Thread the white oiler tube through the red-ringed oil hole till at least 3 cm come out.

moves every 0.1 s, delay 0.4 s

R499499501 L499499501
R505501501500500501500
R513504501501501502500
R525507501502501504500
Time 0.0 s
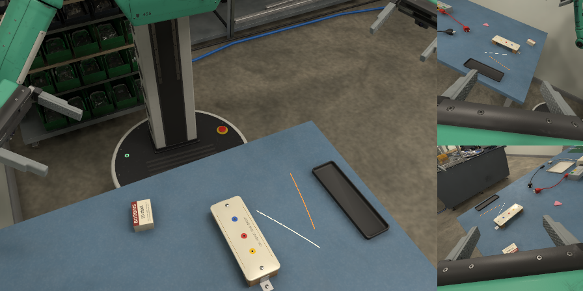C549 R434632362591535480477504403110e356679431 L586637436433542438430495572110e613636560

R536511501502502506494
R544514501503502508500e521497483
R548516501504503509491e527497481
R550516501504503510500e530495479
R550517501504503510491e532494480
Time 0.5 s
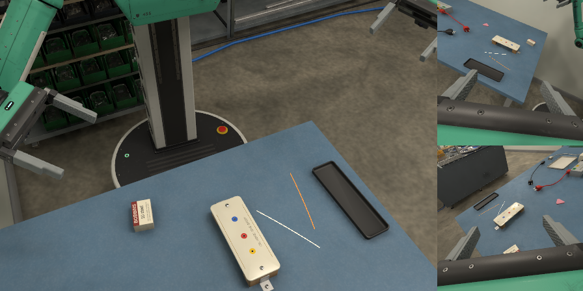C549 R442634363590540480476505403110e358679430 L586637436433542439430494572110e613636560

R549518501504503510500e535494480
R549519501504503510488e538494481
R548520501505503511500e540492482
R548520501505503512487e542490483
R547521501505504512500e544489485
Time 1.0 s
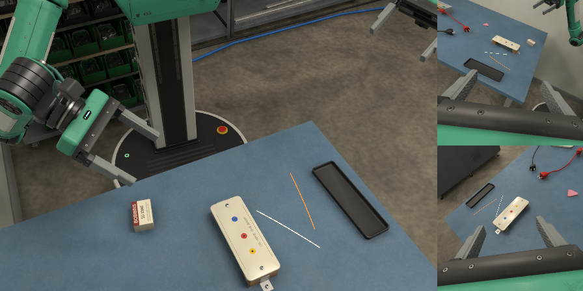C549 R468644363580556479470507405088e372677420 L586637436433542439430494572110e613636560

R546522501505504512486e545489487
R546524501505504513500e547486488
R544525501506504514488e549484490
R542526502506504515500e551483493
R540527502506504516493
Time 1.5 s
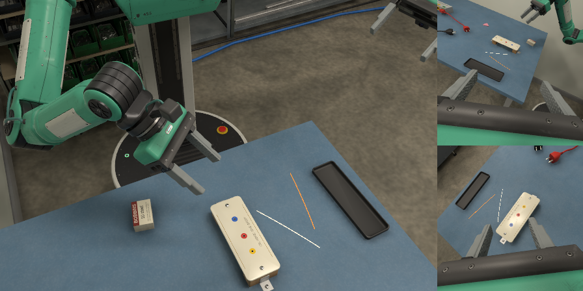C549 R494655363565573481463508408053e393672411 L586637436433542439430494572110e613636560

R537528501507505517500
R532528501507505517500
R526529501507505517500
R520528501507505516500
R514526501506504515500
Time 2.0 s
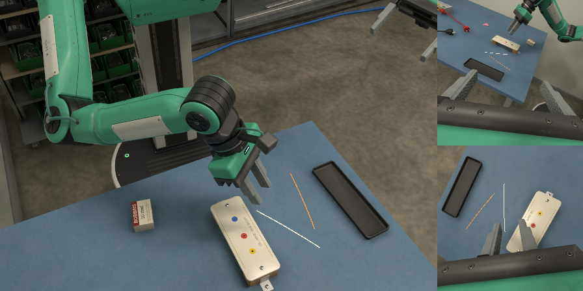C549 R518670363541590486454507411030e418664407 L586637436433542439430494572110e613636560

R509524501506504514500
R505519501504503512500
R501512501503502508500e521483505
R499506501501501504500e511488501
R498501500500501501500
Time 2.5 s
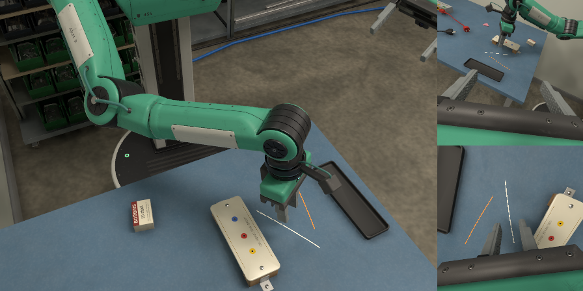C549 R530685363511599496446503416030e442652408 L586637436433542439430494572110e613636560

R499499501
R499499501500500500500
hold
R498499501500500500484
R498504501
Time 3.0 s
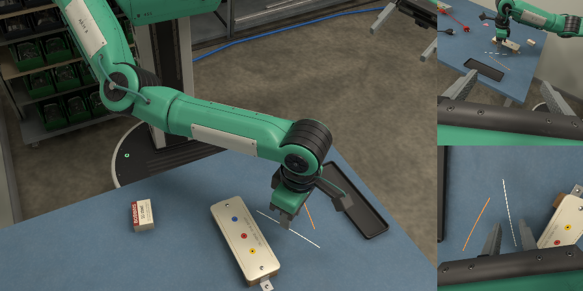C549 R531690363500600500443500418030e451645410 L586637436433542439430494572110e613636560

R499512501
R499518501
R499520501
R498517501
R498510501
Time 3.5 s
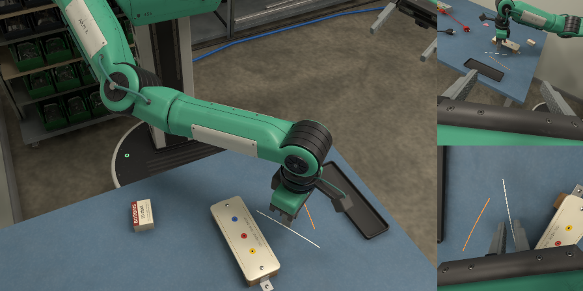C549 R531692363500600500443500418014e451646410 L586637436433542439430494572110e613636560

R499504501
hold
hold
R498502500
R498501500500500500497
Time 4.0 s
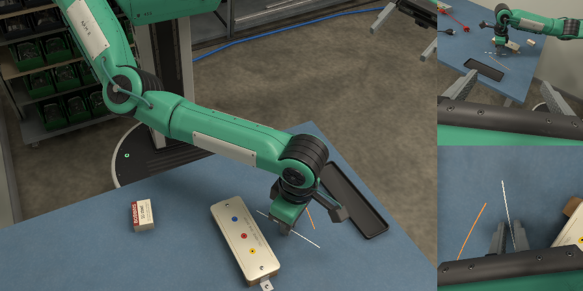C549 R531700363500600500443500418014e451648412 L586637436433542439430494572110e613636560

hold
R498501500500500500497
hold
R498501500499501500497
hold
R498501501500500500500
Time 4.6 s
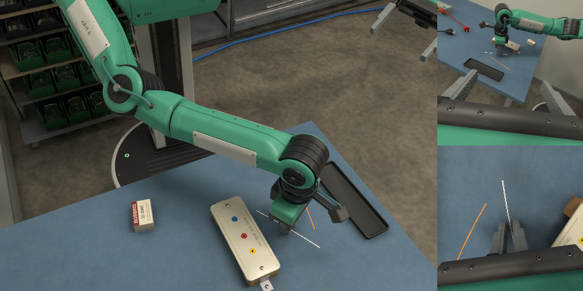C549 R531700364500600500443500418011e452648412 L587637436433542438430494572110e613636560

hold
hold
R498493500
R498484499499500499500
R499474498496499494500
